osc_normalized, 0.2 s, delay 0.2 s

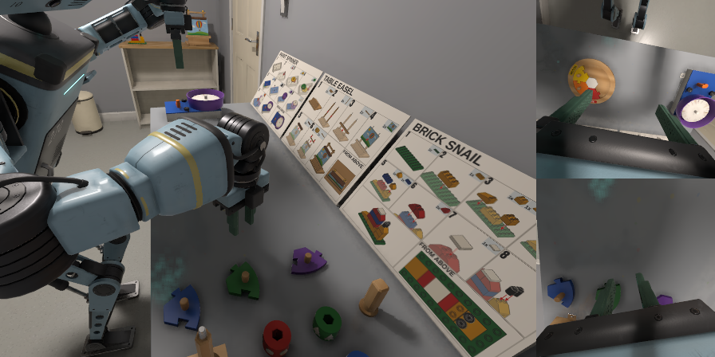R 522 -382 78, 0 0 -100, 85 53 0, 36. L 431 86 314, 0 0 -100, 0 100 0, 110. Base. Camera 435 -776 488, 27 77 -58, 96 -29 7

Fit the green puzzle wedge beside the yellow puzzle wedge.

[-0.027, -0.195, -0.061, -0.002, 0.001, -0.075, 0.35, 0.000, 0.000, 0.000, 0.000, 0.000, 0.000, -1.00, 0.000, 0.000, 0.000]
